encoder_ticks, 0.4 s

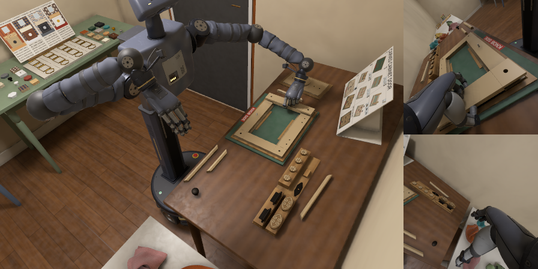R joints -4 110 42 126 102 -81 48, 401 -300 451, 0 0 -100, 100 0 0, 96, tips 15 -12 123, 21 106 124, 4 106 125, -13 107 122, -28 104 102. L joints 55 60 -72 63 119 -74 -100, 500 407 30, -1 1 -100, 1 100 1, 28, tips 16 -18 107, 16 -77 108, 6 -45 63, -10 -42 56, -22 -41 51. Torso joints 768. Base. Camera 919 -704 1052, -49 49 -72, 78 61 -11
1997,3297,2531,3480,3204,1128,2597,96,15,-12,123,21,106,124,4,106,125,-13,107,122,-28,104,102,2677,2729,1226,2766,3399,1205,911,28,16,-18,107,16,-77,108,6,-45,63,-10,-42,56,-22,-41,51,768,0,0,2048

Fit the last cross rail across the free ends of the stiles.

1997,3297,2531,3480,3204,1128,2597,96,15,-12,123,21,106,124,4,106,125,-13,107,122,-28,104,102,2669,2723,1227,2760,3398,1212,905,13,17,-35,102,19,-60,101,6,-44,63,-10,-42,56,-21,-41,51,768,0,0,2048
